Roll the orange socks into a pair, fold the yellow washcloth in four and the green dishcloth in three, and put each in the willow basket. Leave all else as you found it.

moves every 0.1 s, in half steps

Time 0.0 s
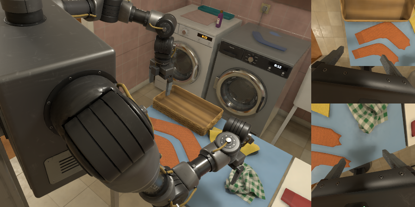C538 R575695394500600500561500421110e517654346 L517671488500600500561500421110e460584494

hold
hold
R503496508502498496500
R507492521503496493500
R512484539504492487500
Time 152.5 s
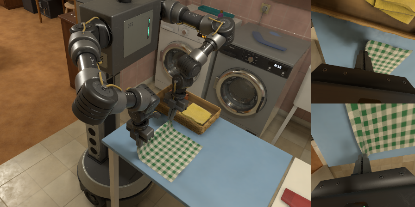C538 R500711435503600509578504438002e466613386 L536711479486598487578503438002e585610523

R567526444492500489500 L566526447492500489500
R561542452490500488500 L560542454491500487500
R551548460489500486500 L552550461489500486500
R536554471487500485500e505538503 L539552470487500485500
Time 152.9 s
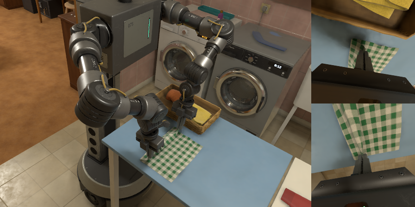C538 R512717425509600504579495439002e467617386 L547717470492598482578495438002e584614522

R528554478488500483524e501538503 L528554478487500485524
R518536486 L515536487
R507516495
R503502499 L501502498
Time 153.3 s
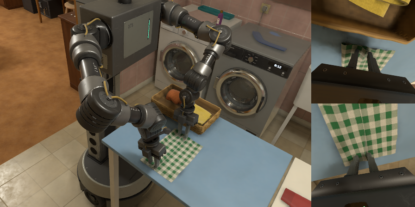C538 R516725422516599499578486439026e468622387 L551724467499597477578486439026e583620522

R502498501 L503498499
R513486491501500503500 L513486491501500503500
R528472480504500506500 L528474480505500504500
R543464467507500508500 L543466467505500507500
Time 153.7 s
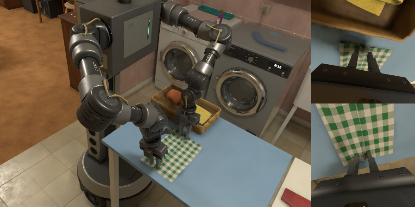C538 R518722421515599499578488439026e469620387 L553722465498597478578488438026e584618522

R550466462506500510514 L548466461506500510514
R554472457507500508500 L554472457506500510500
R557482456506500510500 L557480456509500509500
R558496455507500508500e545490517 L559496455508500506500
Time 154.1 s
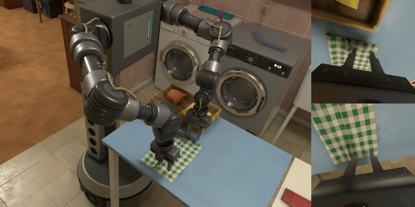C538 R527717413509599504579495439040e474616388 L563717458492598482578496438040e583615520

R555506456505500507500 L557506456509500504500
R535510468 L538510472
R516506486
L503498499
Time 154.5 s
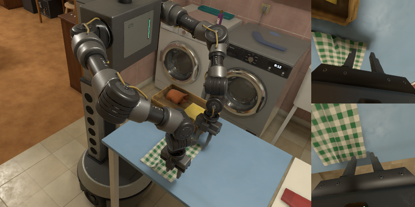C538 R535719407506600507579500439040e480616391 L571718452489599487578500438040e578617515

hold
R499498502
hold
hold
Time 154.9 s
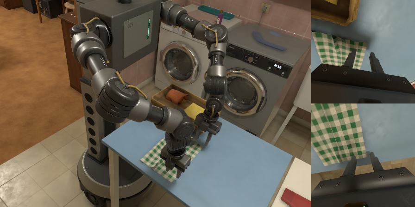C538 R535718407506600507579499439040e480616391 L571718452490599486578500438040e578617515

R501500498
hold
hold
hold
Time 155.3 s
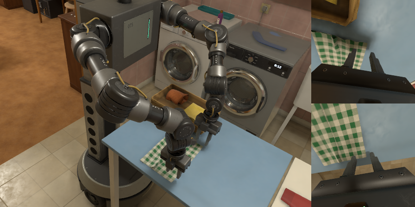C538 R535718407506600507579499438040e480616391 L571718452490599486578499438040e578617515

R497522501500506500500 L500522500500498500500
R494542499500512500500 L498540499500496500500
R494554499 L496554500e489552495
R496546498 L498546499
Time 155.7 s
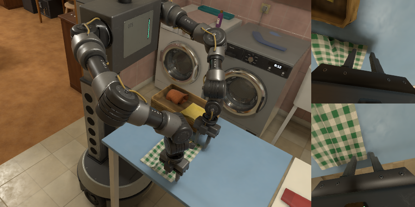C538 R534724407506600507576500435040e480620391 L570724452490599486579500439040e576622515

R497528501 L496530503500498500500
R496510505500500500490 L496512505500498500490
R493508505 L493506505
R493506505500500500484 L493506505500500500479
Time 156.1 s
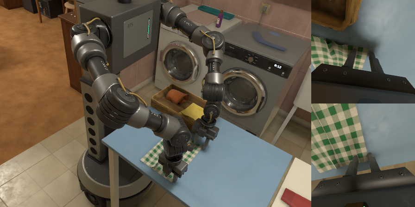C538 R533727407506600506575500434030e481622392 L569727452490599486580500440032e576625515

R493506505 L494504504
R493506505500500500491 L493504505500500500490
R489504508 L490502506
R490504506500500500497 L492502507500500500497
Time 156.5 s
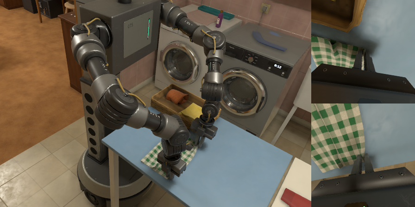C538 R532727408506600507575500434010e480622391 L568727453490599486580500440008e577625516

R491504505 L493502505
R496504503500500500504 L496502503500500500506
hold
R497504501500500500495 L499502502500500500495
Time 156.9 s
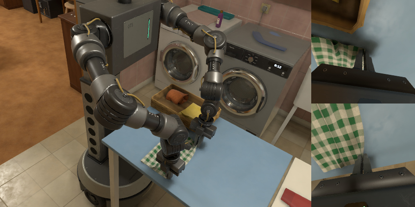C538 R531727409506600506575500434004e479622391 L567727454490599486580500440007e578625516

hold
hold
hold
R499500502 L498498499
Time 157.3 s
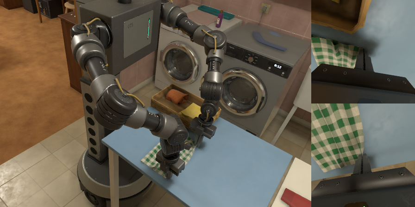C538 R531727409506600506575499434002e479622391 L567727454490599486580500440002e578625516

R491476509 L488476505
R486454515 L482454509
R487454514 L484454510
R491476509
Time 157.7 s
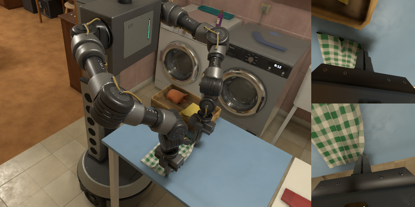C538 R529721411506600506575499434002e476618389 L565721455490599486580499440002e580620518

hold
hold
hold
hold
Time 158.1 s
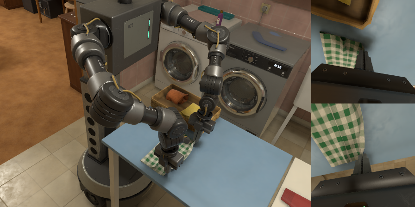C538 R529721411506600507575500434002e476618389 L565720455490599486580500440002e580620518

hold
R496498503 L496498503
hold
L499500502
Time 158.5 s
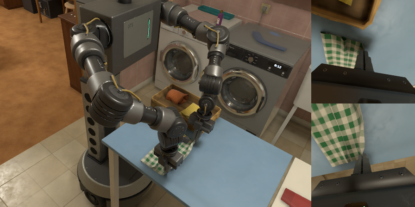C538 R529720411506600506575500434002e476618389 L564720456490599486580500440002e580619518

R500498500
hold
hold
hold
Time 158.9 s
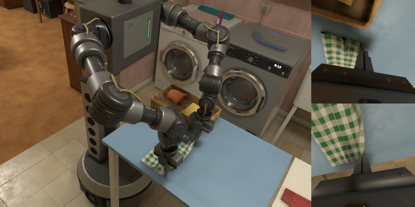C538 R529720411506600506575500434002e476618389 L564720456490599486580500440002e580619518

hold
R487472514493496492500e482474491 L484470514493502492500
R472446526486490482500 L467446531486502484500
R455446538482490478500 L451446545479502479500
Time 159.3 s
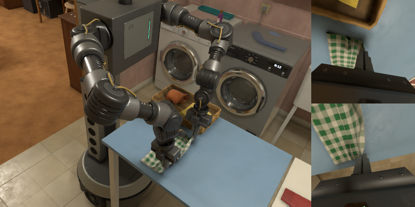C538 R526714414513599501577491437002e473614388 L561714459496598480579491440002e583616521

R446472543484492479500 L444474551481502480500
R443506544484496479500 L442504547483502481500
R444526542485498480500 L444524542485500481500
R448536539488500483500 L449534537487500485500
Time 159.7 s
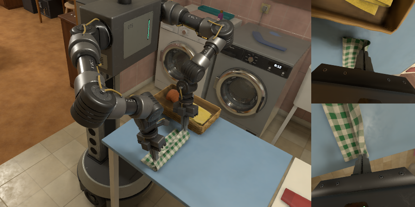C538 R515715422526596491577474441002e465616385 L550715468508595469577474441002e585614523

R456536536491500487500 L455538534491500487500
R464540529492500489500 L464542529492500489500
R472544522493500492514 L471544524494500490515
R483534512495500496512 L482534514496500494512
